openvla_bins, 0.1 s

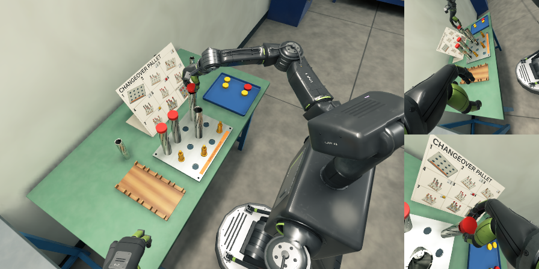R -47 -220 1014, 1 56 83, -69 -60 41, 39, tips 15 19 124, 23 72 125, 6 73 125, -10 42 56, -22 42 51. L -153 315 562, 0 55 83, -10 83 -55, 52, tips 15 -14 124, 24 -80 125, 6 -80 125, -10 -40 66, -22 -39 59. Base. Camera 977, 0 -56 -83

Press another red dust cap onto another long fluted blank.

128 129 130 128 128 128 63 128 128 128 128 128 128 128 128 128 128 128 128 128 128 128 128 128 128 128 128 128 138 128 128 128 128 128 128 128 128 128 128 128 128 128 128 128 128 128 128
